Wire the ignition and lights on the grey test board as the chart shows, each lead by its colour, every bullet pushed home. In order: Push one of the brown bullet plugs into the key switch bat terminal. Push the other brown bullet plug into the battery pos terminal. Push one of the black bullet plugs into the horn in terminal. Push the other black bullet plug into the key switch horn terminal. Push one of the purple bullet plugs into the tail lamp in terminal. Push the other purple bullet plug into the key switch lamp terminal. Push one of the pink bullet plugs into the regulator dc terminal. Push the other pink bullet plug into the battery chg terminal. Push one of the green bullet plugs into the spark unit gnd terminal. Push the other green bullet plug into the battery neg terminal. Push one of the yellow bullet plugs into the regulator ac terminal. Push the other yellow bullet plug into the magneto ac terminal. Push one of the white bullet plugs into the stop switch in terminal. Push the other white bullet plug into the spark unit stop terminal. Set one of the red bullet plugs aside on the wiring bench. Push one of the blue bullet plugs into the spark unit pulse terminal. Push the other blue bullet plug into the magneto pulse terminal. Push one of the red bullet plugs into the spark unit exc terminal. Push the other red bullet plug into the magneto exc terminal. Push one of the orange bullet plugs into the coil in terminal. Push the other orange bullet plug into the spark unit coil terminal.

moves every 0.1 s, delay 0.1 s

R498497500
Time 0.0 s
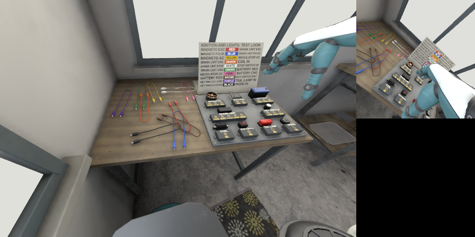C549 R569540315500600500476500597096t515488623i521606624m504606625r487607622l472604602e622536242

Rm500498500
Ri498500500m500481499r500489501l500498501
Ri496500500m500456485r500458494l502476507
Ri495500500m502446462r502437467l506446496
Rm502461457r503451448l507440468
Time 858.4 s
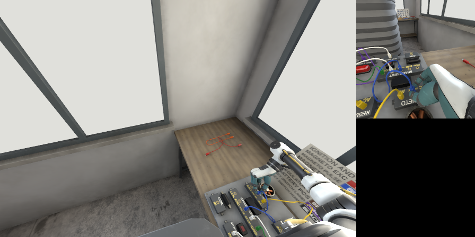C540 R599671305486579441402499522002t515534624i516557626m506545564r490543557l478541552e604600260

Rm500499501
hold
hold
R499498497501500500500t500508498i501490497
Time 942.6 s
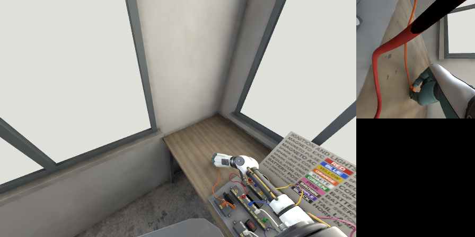C540 R563683356500574567400500500001t515535625i516557626m506543573r490540565l479539558e594620248

Rt501506498m500500497r500500497l501500497
Ri501493498m500500497r500500497
Rm500500497r500500497l500500498
hold
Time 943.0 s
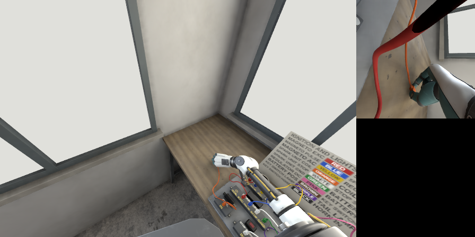C540 R563683356500574567400500500001t515534624i516557626m506544569r490540561l479539555e594620248

Rm500500497r500501498l500501499
Rt501508498l500501499
R500497499i501492497m500501498r500501498l500501499
R500495499m500501498l500501498
R500490499t501509497m500501498r499501498
R500486498499500500500
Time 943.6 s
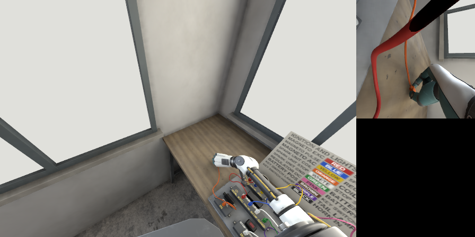C540 R563683357500574567400500500002t515534624i516557625m507545565r491541558l479540553e594620248

R500478496496500500500m500500499l500501499
R500473493492501499500t501508498r500501499
R501468487485501499500
R502467480479502500500
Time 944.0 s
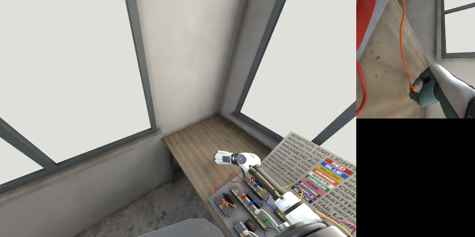C540 R563676356500578563400500500001t515535624i516557625m507545564r490542557l478541551e599616249

R503469471472502500500
R503473463466503500500t502511497i502490497m500500499r500501499
R503480458463504501500t502512496i502488496
R504485455462505502500t502514495i502486495
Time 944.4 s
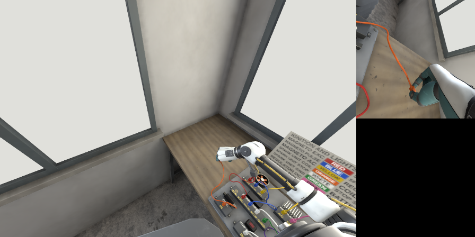C540 R563665345501595532400501503001t515535624i516557625m507545563r490542556l478542551e607604253

R504492454463505503500t502516495i502484494
R505496455465505503500t502517494i503483493
R506501459467504503500t502518494i503482493
R508504464471504503500
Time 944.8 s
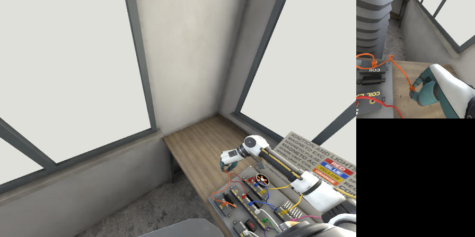C540 R564662326498599483400500509001t515535624i516557626m507545563r490543556l478542551e609600256

R510507469475503503500
R513508475479502502500
R514508481484501502500t502515495i503485494
R515507485489501501500t502509497i502490497
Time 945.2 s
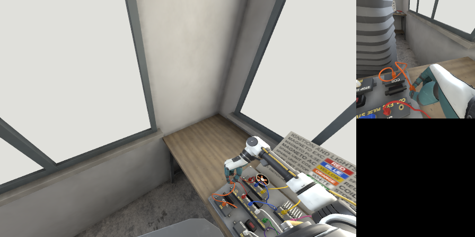C540 R568664313493586450401500513000t515535624i516557626m507545563r490543556l478542551e605605257

R515506489494500501500t501507497i501492497
R513504491497500500500t500508498i501490497
R510503493
R509501494t501509498
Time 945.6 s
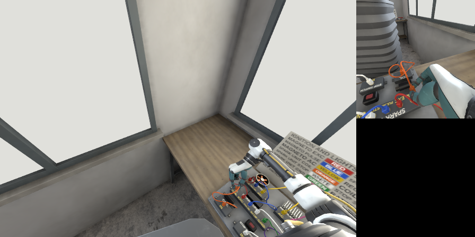C540 R573667309491580441401499514002t515534624i516557626m507545563r490543556l478542551e604607258

R506501495
R504500497
R502499497
hold
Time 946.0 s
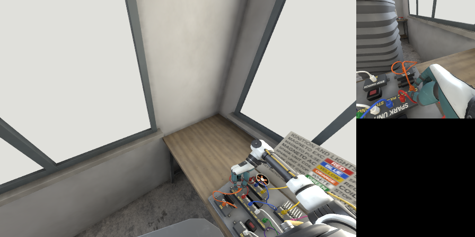C540 R576667308491580440401500514002t515534625i516557626m507545563r490543556l478542551e605606258

hold
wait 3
R499499498
hold
hold
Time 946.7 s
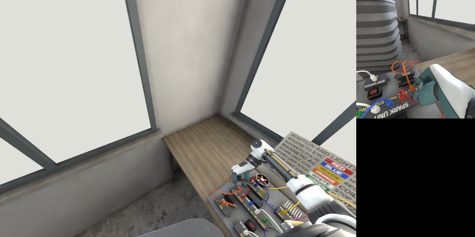C540 R576667308492580441401500514002t515534625i516557626m507545563r490543556l478542551e605606258

hold
R500501497
R500503496
R500505496i501491497m500500501r500500501
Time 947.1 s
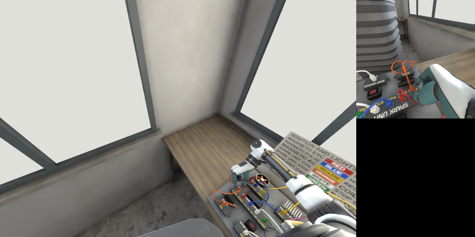C540 R576668308492580441401500514002t515534625i516557626m507545563r490543556l478542551e604606258

R500505497t501508498
R500504497l500500501
R499502497m500500501
hold
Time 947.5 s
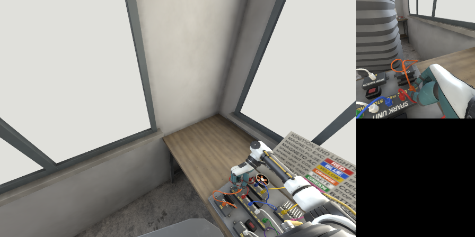C540 R576670308491580440401500514002t515534625i516557626m507545563r490543557l478542552e603608258

R500500498i501492498r500500501
Rm500500501
hold
hold
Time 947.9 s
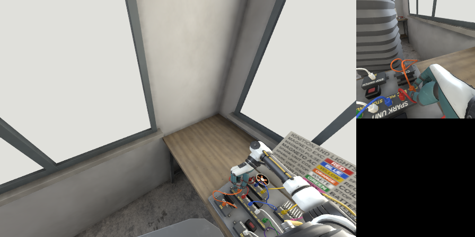C540 R576671308491580440401500514002t515534625i516557626m507545565r490543558l478542552e603609258

R500499498t501511497i502489496
R500500499t501512497i502488496m500500499r500500499
R499500500500500499500l501500499
R499501500t501513496i502487495m500500498r499500498
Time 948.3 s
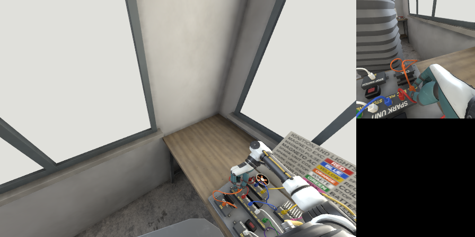C540 R576671308492580441401500514001t515534625i516556626m507545564r490543557l478542552e603609258

R499501500t502515495i503484494l500500499
R500501499t502518494i503482493
Rt501520493i503481492
Rt502522492i504479491r500501500
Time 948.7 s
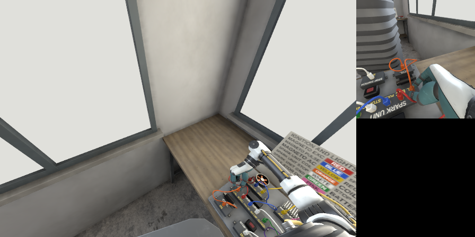C540 R576671309492580440401500514001t515535625i516556626m507545563r489543556l478542551e601610259

Rt502524491i504477490
hold
hold
R501501498t503530487i504471485
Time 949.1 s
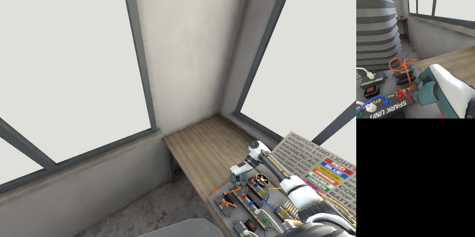C540 R576671309492580440401501514000t515535625i518556626m507545563r490543556l478542551e601610259

R502503498t503531486i504469484
R501504497
R501504497t503531485i505469483
hold
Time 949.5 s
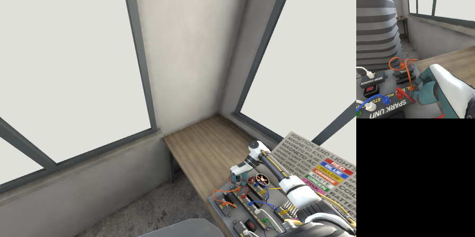C540 R577672309492580440401500514000t515536624i517556626m507545563r490543556l478542551e601611260

hold
hold
R501503496t505536482i507464479
R501504496t505537481i507462478
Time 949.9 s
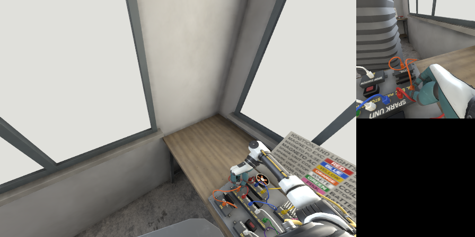C540 R577672310492580440401500514000t515536624i517556626m507545563r490543556l478542551e601611260

hold
R501504497
R501503497
R501503496i508461477
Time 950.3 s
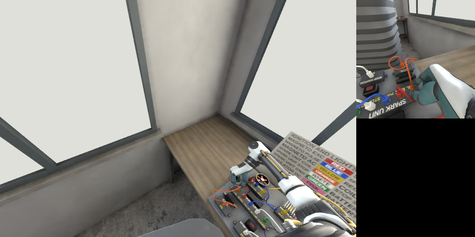C540 R577673310492580440401500514000t515537624i517557626m507545563r490543556l478542551e600611260

hold
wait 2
R501500497t504533484i507465481
R501498497t503530486i506468483
R501497497t503528488i505470485
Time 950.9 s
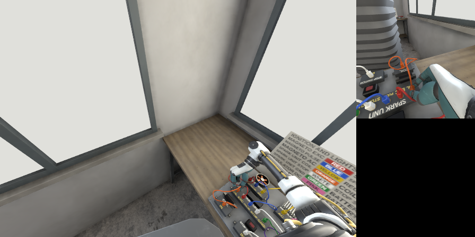C540 R577673309492580440401500514000t515537624i516557626m507545563r490543556l478542551e600611260

R501497498t503526489i505471486
R500497498t504525490i505472487
Ri504473488
Rt503524490i504474488
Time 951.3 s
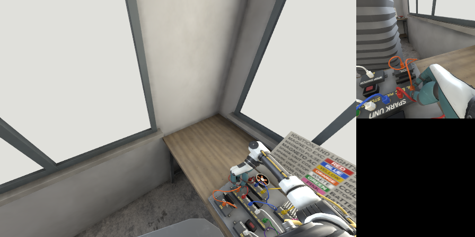C540 R577672309492580440401500514000t514536624i516556626m507545563r490543556l478542551e600611259

hold
Rt503524491i504474489
R499498497
hold
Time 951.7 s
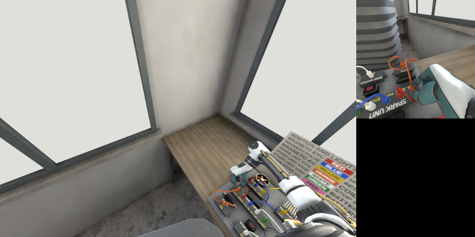C540 R577672309492580440401500514000t514536624i516557627m507545563r490543556l478542551e600611259

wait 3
Rt504520492i504479491m500500501r500499501l500500501
Rt502507497i501493496m500498504r500500503l501498503
Rt502495499i500506498m500497507r500498508l501497505
Rt501492500i499510499m500499506r500499505l501499504
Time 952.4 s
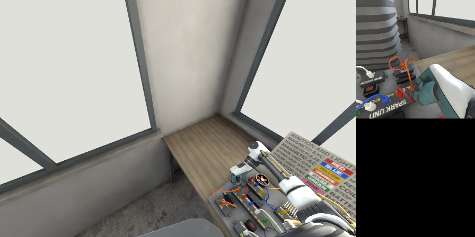C540 R577672309492580440401501514000t514535624i516557626m507543566r490543558l478540553e600611259

Rt501491500i499510500m500500504l500500503
Rt500494500r500500502
Rt500498500i500501500m499500502l500500502
Rm499500502r500500502
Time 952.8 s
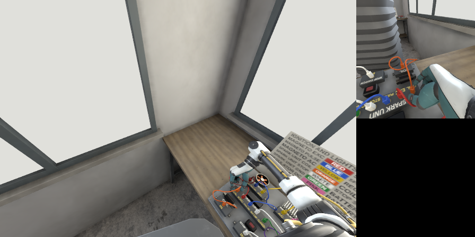C540 R577672309492580440401501514014t515526624i515567625m507543571r490541564l478539557e600611259

R500498498t500501500m500500502l501500502
R501496499m500501502r500499501
R502493502
R502490505r500499501
R500483507
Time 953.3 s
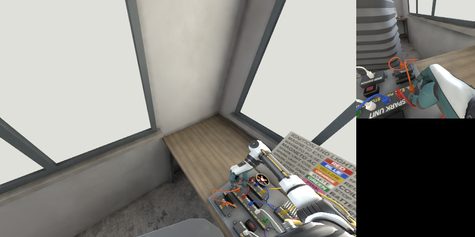C540 R577671310492580440401500514013t515527624i515567625m506543574r490541565l479539559e601610260

R500476509502500499500
R499469511505500499500
R497464514508501500500
R495461515511501500500
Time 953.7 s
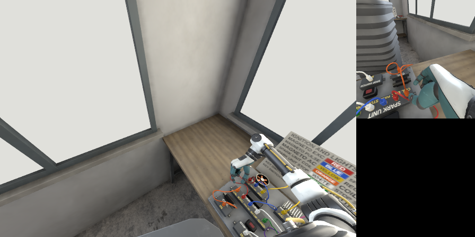C540 R577662315493582443401501514013t515527624i515567625m506543574r490540566l479539559e603606262

R494460516513500499500
R494464515513500498500
R494470513513500498500
R495478510510501499500
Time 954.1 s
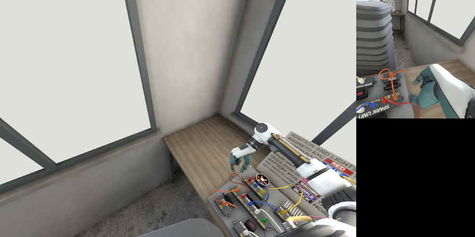C540 R575648323494590457401500514013t515527624i515567625m506543574r490540566l479539559e611594262

R497485506508500500500
R499492502
R500496498502500500500
hold
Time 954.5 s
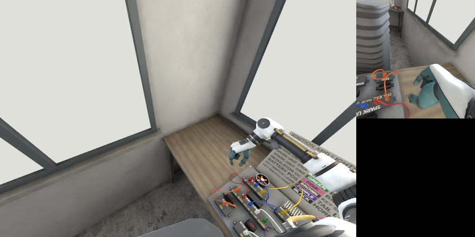C540 R573643327495594466401500513013t515527624i515567625m506543574r490540566l479539559e613588263

hold
R503499493499500499500
R506500490498500497500
R511501486496499494500
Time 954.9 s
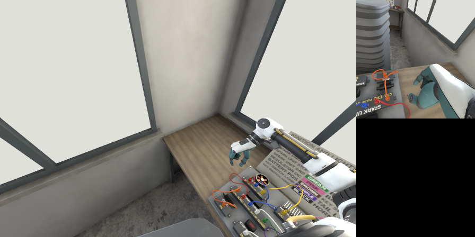C540 R574643327496593465401501513013t515527624i515567625m506543574r490540566l479539559e613587263

R514501482493498492500
R519502476490498490500
R523504472488498488500
R525504470488498486500
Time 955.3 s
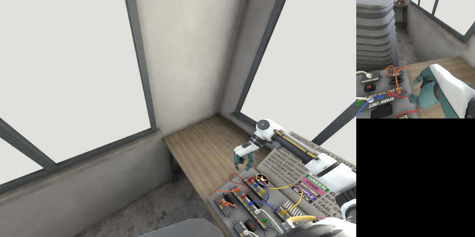C540 R580644320507589455401513510013t515527624i515567625m506543574r490540566l479539559e614586262

R525504470488498485500
R522503473490499487500
R518502476492499489500
R513500482495500493500
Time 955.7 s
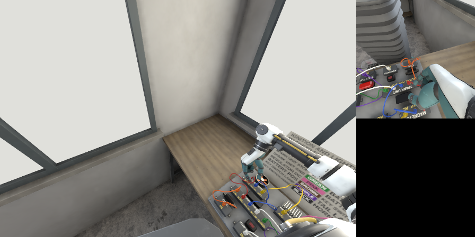C540 R590646310523578442405532505013t515527624i515567625m506543574r490540566l479539559e615585261

R508500487497500495500
R504499491
hold
hold
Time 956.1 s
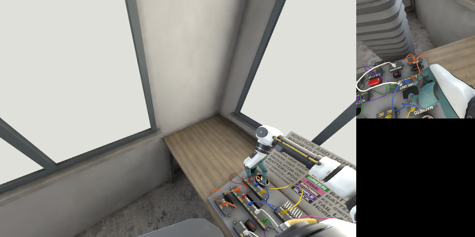C540 R592647307528574438407537503013t515527624i515567625m506543574r490540566l479539559e616584260

hold
R498496499502500501500t500487500i500513500
R494493505504499503500t500482500i500517500
R487489513508499507500
R481487520512499509500
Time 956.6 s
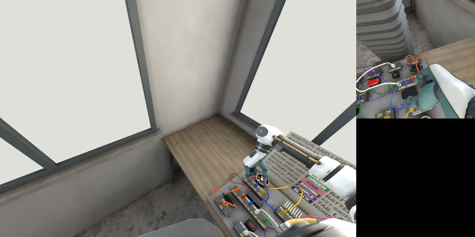C540 R591646309527575440407536503029t515517624i515578625m506544574r490540566l479539559e615584260

R474484529517499512500
R468483535520499513500
R465483539522500514500
R464485539523501513500
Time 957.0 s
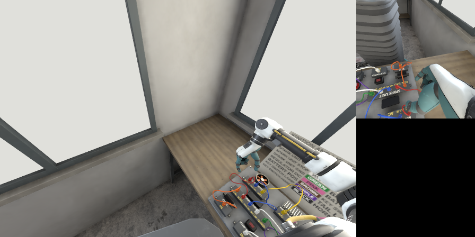C540 R581641322516589457402521507039t515509624i515584625m506544574r490540566l479539559e614586263

R468489534521501510500
R473492527518501508500
R482495518513501505500
R489497511509501503500
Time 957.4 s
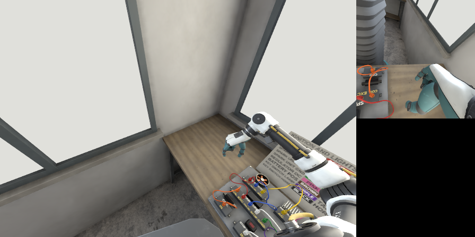C540 R568637338502598483401504511039t515509624i515584625m506544574r490540566l479539559e610592266

R495498504505501502500
hold
R501499496
hold
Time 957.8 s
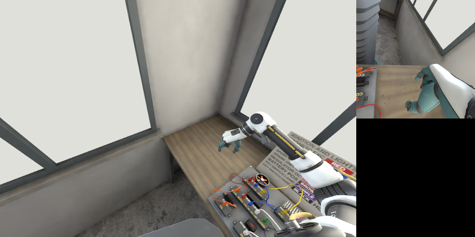C540 R565637342499600491401500512039t515509624i515584625m506544574r490540566l479539559e609594267

hold
hold
hold
hold
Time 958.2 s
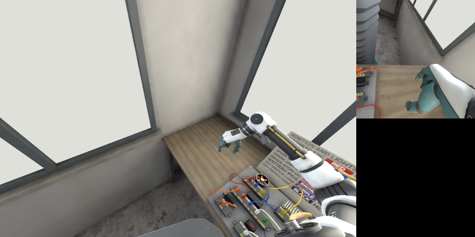C540 R565637342499600491401500512039t515509624i515584625m506544574r490540566l479539559e609594267

hold
hold
hold
hold
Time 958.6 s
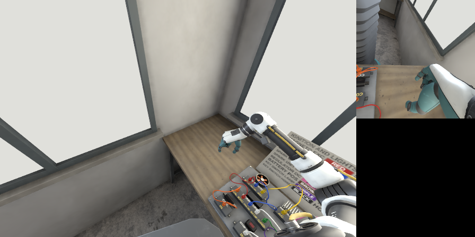C540 R565637342499600491401500512039t515509624i515584625m506544574r490540566l479539559e609594267

done
